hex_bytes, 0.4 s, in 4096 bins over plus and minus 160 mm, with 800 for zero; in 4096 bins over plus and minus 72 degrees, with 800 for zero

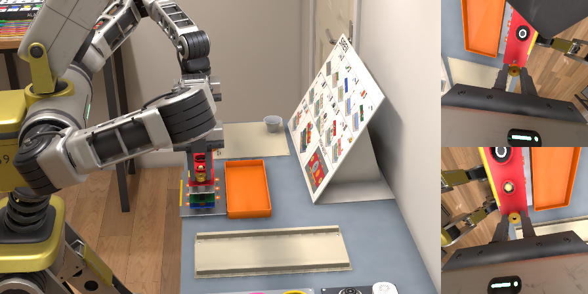R -83 812 1401, 0 100 0, 100 0 7, 25. L -87 777 1571, 0 100 0, -100 0 -7, 25. Base. Camera 912, -2 47 88, 100 5 0

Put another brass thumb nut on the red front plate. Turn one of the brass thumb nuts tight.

800800800800800800D838128038E4800800800D81800800800
